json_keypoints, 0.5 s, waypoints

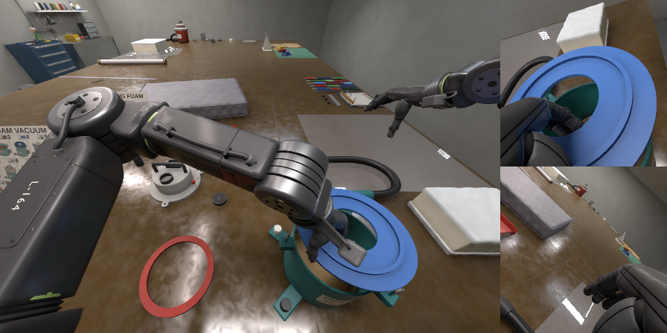R 546 -346 353, 25 6 -97, 95 20 26, 81, tips 13 -10 103, 18 89 104, 3 90 105, -11 90 102, -24 88 86. L 258 -136 245, -29 0 -96, -54 82 16, 47, tips 12 -11 104, 19 -73 105, 5 -68 105, -9 -36 47, -18 -35 42. Base. Head 0 43. Camera 137 -2 567, 73 0 -68, 0 -100 0
{"right": {"points": [516.2, -353.0, 468.7, 498.9, -356.4, 339.7, 594.0, -336.3, 365.7], "thumb": [12.6, -10.3, 103.3], "index": [17.7, 89.0, 104.3], "middle": [3.3, 89.5, 105.2], "ring": [-10.5, 89.9, 102.2], "little": [-23.7, 87.9, 85.7]}, "left": {"points": [292.5, -135.5, 359.9, 239.5, -108.1, 250.5, 275.9, -163.3, 239.6], "thumb": [12.4, -10.9, 104.2], "index": [19.2, -72.5, 105.0], "middle": [4.9, -68.4, 105.0], "ring": [-8.9, -35.7, 47.2], "little": [-18.4, -35.2, 42.4]}, "base": [0.0, 0.0, 0.000], "head": [0.001, 0.751]}

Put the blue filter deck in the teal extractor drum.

{"right": {"points": [515.8, -353.2, 468.7, 498.7, -356.5, 339.8, 593.8, -336.4, 365.9], "thumb": [12.5, -10.3, 103.3], "middle": [3.3, 89.5, 105.3], "ring": [-10.6, 89.9, 102.2]}, "left": {"points": [290.9, -138.8, 328.3, 245.0, -114.6, 217.0, 273.3, -157.0, 208.1], "thumb": [15.0, -33.8, 99.4], "index": [18.7, -58.4, 104.1], "middle": [4.6, -63.6, 104.4], "ring": [-9.1, -35.9, 47.2], "little": [-18.1, -35.2, 42.3]}, "base": [0.1, -0.1, 0.000]}
